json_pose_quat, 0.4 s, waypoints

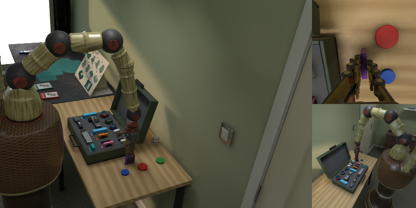R 541 -156 60, 0 0 -100, -11 -99 0, 12. Base. Camera -272 -1371 1209, 54 69 -48, 82 -57 10
{"arm": {"position": [0.541, -0.156, 0.060], "rotation": [0.001, -0.998, 0.056, 0.000], "gripper": 0.012}, "base": [0.000, 0.000, 0.000]}

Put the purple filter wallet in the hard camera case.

{"arm": {"position": [0.530, -0.130, 0.129], "gripper": 0.007}}
